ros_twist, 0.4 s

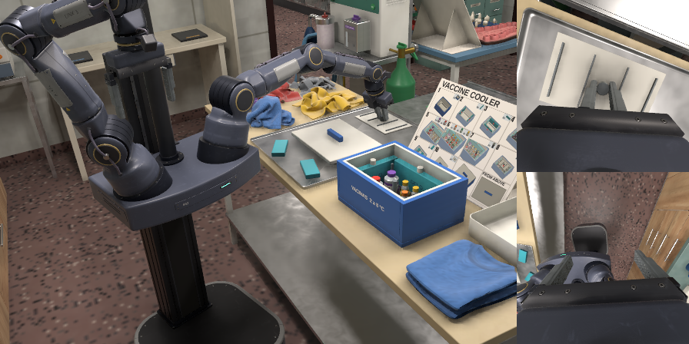R 331 -200 504, 0 0 -100, 0 -100 0, 110. L 74 902 28, 0 34 -94, 100 0 0, 21. Base. Camera 1310 -645 883, -71 52 -48, 63 77 -10

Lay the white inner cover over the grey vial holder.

right_twist: {linear: {x: 0.001, y: 0.000, z: 0.000}, angular: {x: 0.00, y: 0.00, z: 0.00}}
right_gripper: {position: 0.110}
left_twist: {linear: {x: 0.002, y: -0.037, z: 0.143}, angular: {x: 0.00, y: 0.00, z: 0.00}}
left_gripper: {position: 0.000}
cmd_vel: {linear: {x: 0.000, y: 0.000}, angular: {z: 0.000}}
